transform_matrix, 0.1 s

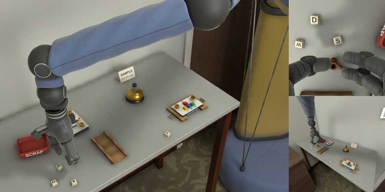R 515 -1009 46, -2 0 -100, -87 -50 1, 17, tips 0 -21 159, 15 19 160, -15 19 160. Camera 1293 -826 919, -77 7 -64, 9 100 0
matrix: 0.499 -0.867 -0.017 0.515 -0.867 -0.499 0.004 -1.009 -0.012 0.013 -1.000 0.046; gripper: 0.017; thumb: 0.000 -0.021 0.159; index: 0.015 0.019 0.160; middle: -0.015 0.019 0.160

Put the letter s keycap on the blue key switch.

matrix: 0.594 -0.805 -0.010 0.525 -0.805 -0.594 0.003 -1.029 -0.008 0.006 -1.000 0.035; gripper: 0.018; index: 0.015 0.018 0.159; middle: -0.015 0.020 0.160
